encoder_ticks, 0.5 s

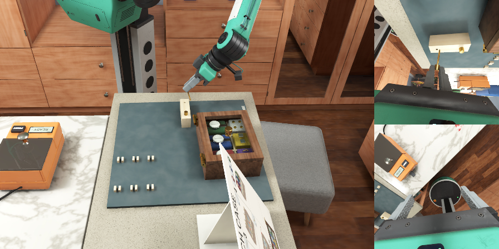R joints 114 8 -91 77 -67 97 -109, 576 60 347, 0 0 -100, 0 -100 0, 110. L joints 65 131 -92 121 138 -61 76, 224 533 118, 27 -57 -77, 93 35 7, 10. Torso joints 661. Base. Camera 1043 1043 796, -64 -40 -66, -54 84 1
3345,2134,1011,2927,1284,3153,806,110,2792,3543,996,3426,3616,1353,2918,10,661,0,0,2048

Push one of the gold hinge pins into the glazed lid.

3345,2134,1011,2928,1284,3152,807,110,2720,3547,1106,3525,3337,1407,2908,0,662,0,0,2048
